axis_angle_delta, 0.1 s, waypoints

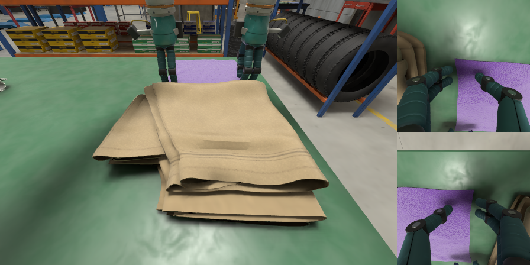R 624 -127 854, 4 3 -100, -100 -6 -4, 42, tips 0 -30 146, 12 29 146, -12 29 146. L 616 76 853, 3 -3 -100, 100 3 3, 41, tips 0 30 145, 12 -28 146, -12 -29 146. Base. Head 0 43. Camera 191 0 1039, 73 0 -68, 0 -100 0

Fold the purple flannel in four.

right position: 0.0 0.0 -1.2; gripper: 4.1; thumb: 0.0 0.0 0.0; index: 0.0 0.0 0.0; middle: 0.0 0.0 0.0
left position: 0.0 0.0 -1.3; rotation: 0.06 -0.99 0.11 0.6; thumb: 0.0 0.0 0.0; index: 0.0 -0.1 0.0; middle: 0.0 -0.1 0.0
base: -0.1 0.1 0.0
